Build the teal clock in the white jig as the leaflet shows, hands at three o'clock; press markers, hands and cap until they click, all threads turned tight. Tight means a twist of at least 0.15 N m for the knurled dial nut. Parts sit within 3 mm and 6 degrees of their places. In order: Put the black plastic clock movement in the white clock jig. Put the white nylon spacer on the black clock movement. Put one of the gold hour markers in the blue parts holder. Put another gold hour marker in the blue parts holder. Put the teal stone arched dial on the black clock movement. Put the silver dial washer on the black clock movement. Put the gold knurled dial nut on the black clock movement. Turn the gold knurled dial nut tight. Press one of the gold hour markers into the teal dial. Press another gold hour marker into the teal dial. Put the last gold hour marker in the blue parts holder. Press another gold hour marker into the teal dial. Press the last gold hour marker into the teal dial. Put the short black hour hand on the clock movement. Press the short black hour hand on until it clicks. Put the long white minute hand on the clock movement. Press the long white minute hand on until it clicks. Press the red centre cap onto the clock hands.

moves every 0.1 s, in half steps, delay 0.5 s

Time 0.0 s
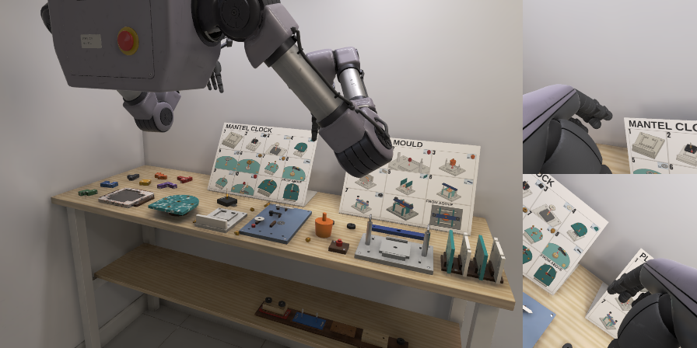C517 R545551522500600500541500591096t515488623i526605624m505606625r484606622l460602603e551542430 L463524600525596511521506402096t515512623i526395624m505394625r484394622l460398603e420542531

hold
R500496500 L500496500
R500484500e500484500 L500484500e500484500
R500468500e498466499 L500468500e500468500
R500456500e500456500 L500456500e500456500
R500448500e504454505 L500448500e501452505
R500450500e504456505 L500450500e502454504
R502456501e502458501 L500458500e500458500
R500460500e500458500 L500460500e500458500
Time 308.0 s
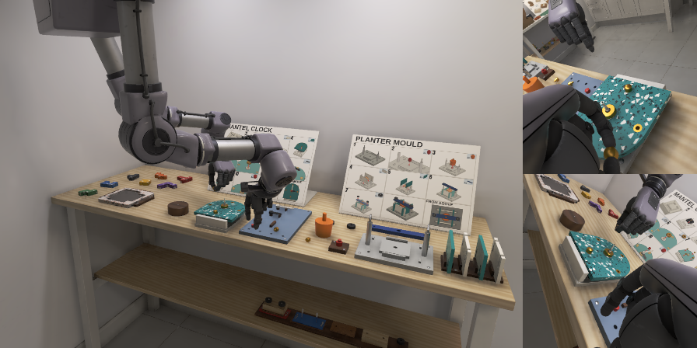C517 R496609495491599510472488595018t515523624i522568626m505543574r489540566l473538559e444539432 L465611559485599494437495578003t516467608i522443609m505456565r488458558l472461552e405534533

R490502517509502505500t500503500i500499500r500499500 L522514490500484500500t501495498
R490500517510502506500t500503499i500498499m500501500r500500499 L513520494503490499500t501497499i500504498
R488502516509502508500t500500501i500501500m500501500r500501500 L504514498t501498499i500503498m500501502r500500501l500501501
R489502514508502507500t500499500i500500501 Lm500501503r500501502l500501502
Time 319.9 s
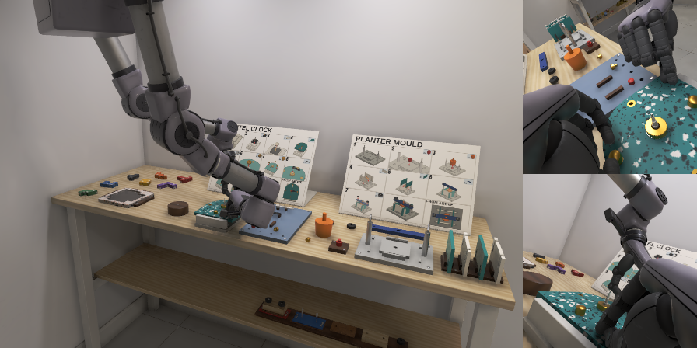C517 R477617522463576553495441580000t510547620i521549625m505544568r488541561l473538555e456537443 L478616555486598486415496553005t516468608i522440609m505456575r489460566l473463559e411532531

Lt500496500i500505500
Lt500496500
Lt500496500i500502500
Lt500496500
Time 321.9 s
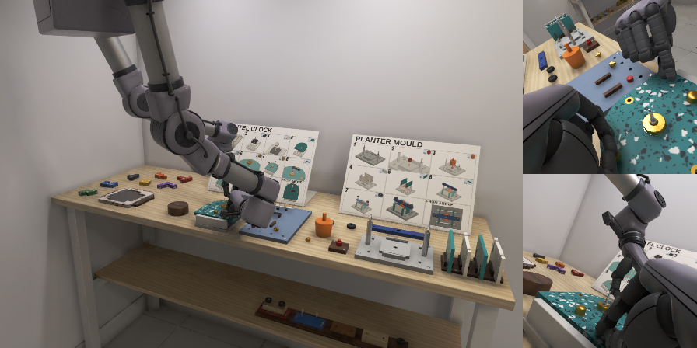C517 R477617522463576553495441580000t510546619i521549625m505544568r488541561l473538555e456537443 L478618555487598486415496553000t515460607i521451608m505456565r488459558l473461553e411532531

Rt501507498i499495498m500500498r500500499l500501499 Lt500505500
Ri499494498m500500497r500501497l500501498 L500498500
Ri500496498m500500497
Rt501498501i500503501m500500497r500501497l500501498
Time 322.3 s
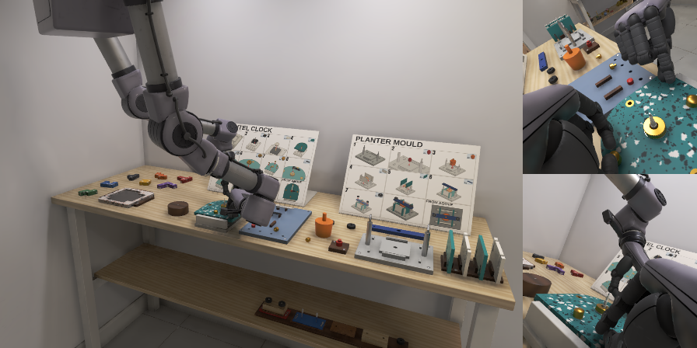C517 R477616522463576553495441581000t509543620i521549625m505544568r488541561l473538555e455537443 L478616554486598486415496553007t515469608i522438609m505456570r489460564l473463558e410533530

R500488500m500501500r500499500 L500492500
R500468500m500500501r500499501l500500501 L500482500
R500448500m500500503r500499502 L500484500
R500434500r500500502 L500492500
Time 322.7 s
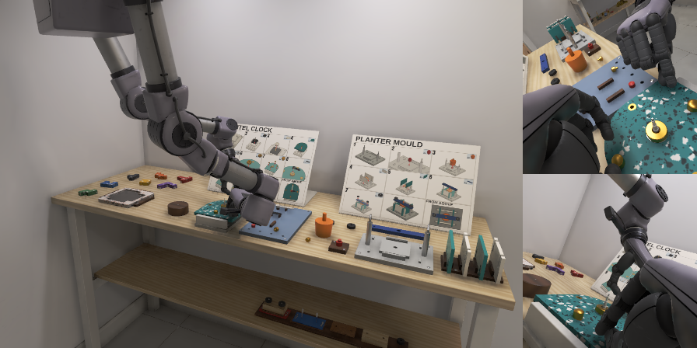C517 R477616522463576553495441581000t509546619i520546624m505544566r488542558l473539554e455537443 L478614554486598486415496553014t515474608i523434609m505457574r489460566l473462559e410533530

R500436500t502502499i500498499m500500502r500500502l500499501
R500450500t502506498i500494498m500500499r500501500l500500499
R500470500m500500497r500501498l500501498 L500500500
Rt501499501i500503501l500501498
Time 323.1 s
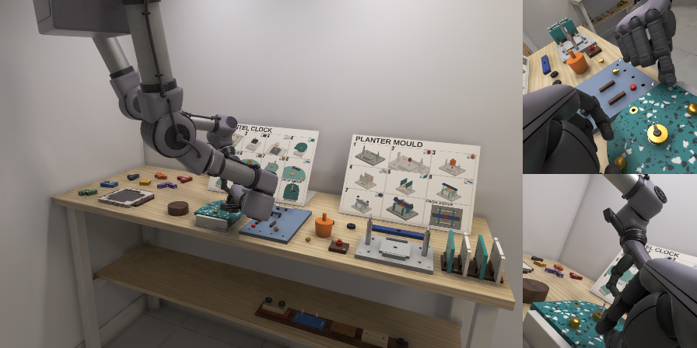C517 R477607522463576553495441581000t509544620i521549625m505544567r488541559l473539554e449538440 L478612554486598486415496553014t515474608i523434609m505456574r489460566l473462559e409533529

Rm500500499r500500499l500500499
Rm500500502r500499501l500499501
Rr500499502l500499502
Rm500500502
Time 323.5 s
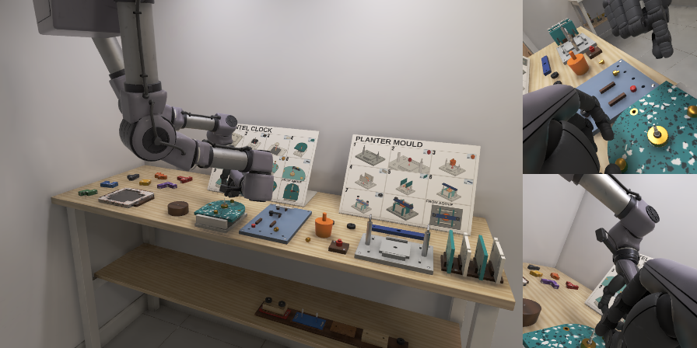C517 R477598522463576553495441581000t509546620i520546624m505544565r488542559l472540553e442538436 L478611554486598486415496553014t515474608i523434609m505456574r489460566l473462559e409533529

B500500502
Rm500500501 B502498510
B506496523
B510494538
B513492552
B515490562
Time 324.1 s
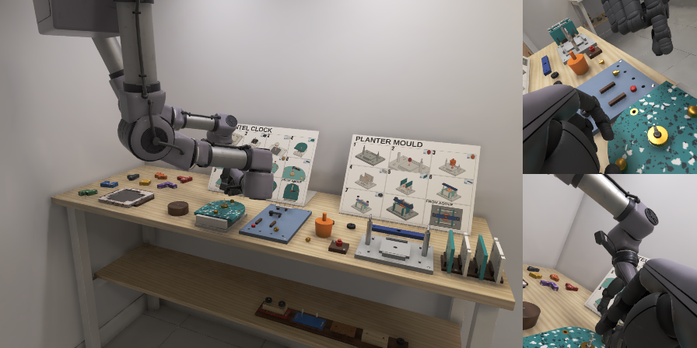C517 R477598522463576553495441581000t509544621i520548625m505544567r488541560l473539554e442538436 L478611554486598486415496553014t515474608i523434609m505456574r489460566l473462559e409533529

B516489568
B518489573
B518489572
B517489570
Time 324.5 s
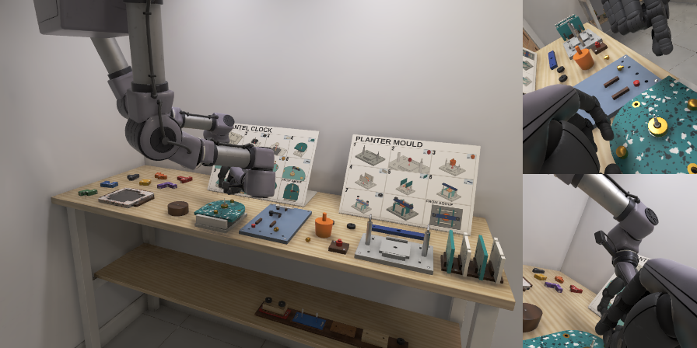C517 R476598528459576550488441580000t509544621i520548625m505544568r488541560l473539554e450538441 L474611560488598485411496545014t515474608i523434609m505456574r489460566l473462559e407533529

B516490564
Rt502500500 B513492555
B511494545
B508495531
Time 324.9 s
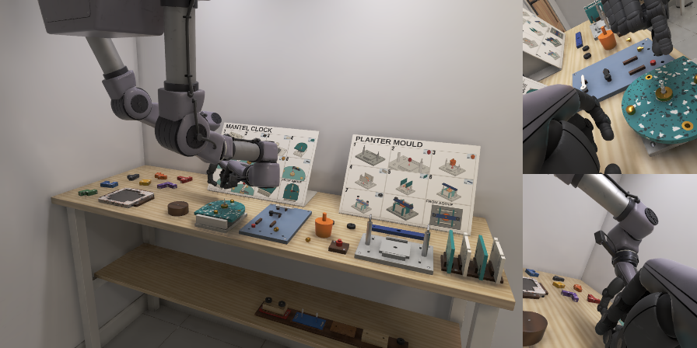C517 R470598544448576539470441575000t509544621i520548625m505544568r488541560l473539554e463538452 L460611575492598483403496523014t515474608i523434609m505456574r489460566l473462559e403533529

B504497515
hold
R498500499
hold
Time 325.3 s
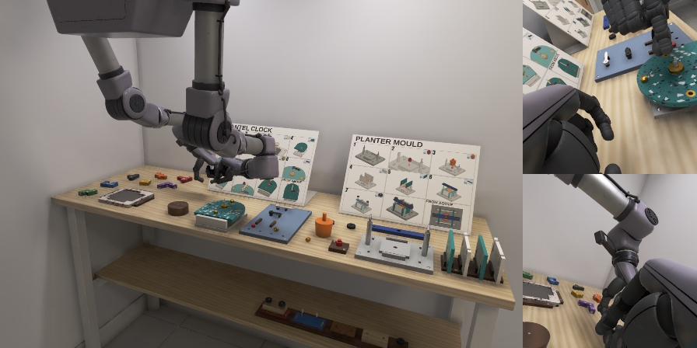C517 R463598555442576529457441569000t510544621i520548625m505544568r488541560l473539554e472538463 L448611584495598481400496506014t515474608i523434609m505456574r489460566l473462559e400533529

hold
hold
R516504489494500499500r500500501l500500501
R533506476487498499500t501495501i501507502m500500502r500499502l500500502
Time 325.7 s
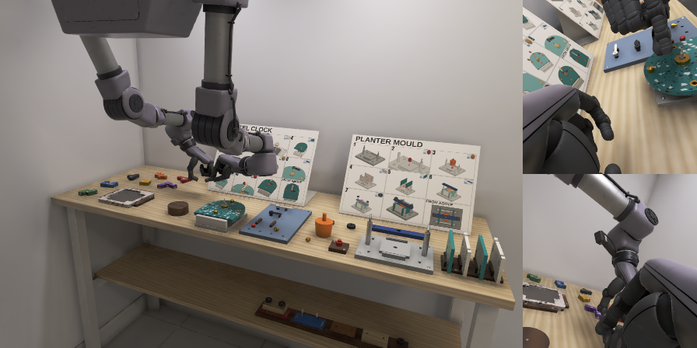C517 R462598557441576528456441567000t510544621i520548625m505544568r488541560l473539554e474538465 L447611585495598481400496504014t515474608i523434609m505456574r489460566l473462559e400533529

R553510459479496497500t500486502i502518504m500500505r500499504l500499504
R565514450473496495500t499481502i502521503m500500506r500499505l500499504
R576522443468496495500t501485501i501517501l500499503
R580526441466496494500t502492500i501509499m500500502
R580528441466494494500t503498500i500503498r500500501
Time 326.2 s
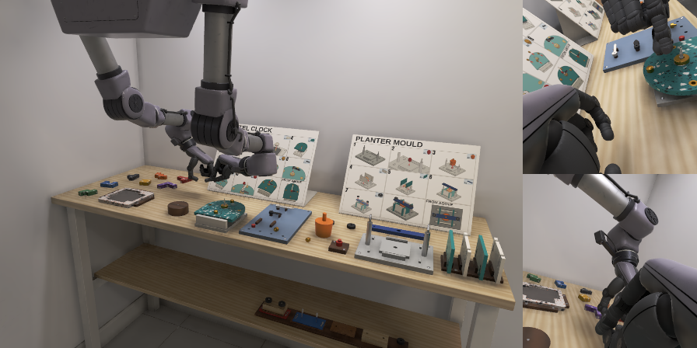C517 R464599555442577526455443569000t510544621i520548625m505544568r488541560l473539555e476538463 L447611585495598481400496504014t515474608i523434609m505456574r489460566l473462559e400533528

R577528441468494495500t502500501i500500498
R577528441468496495500t502501501
R580530441466496494500i500499499
R579530442466494494500
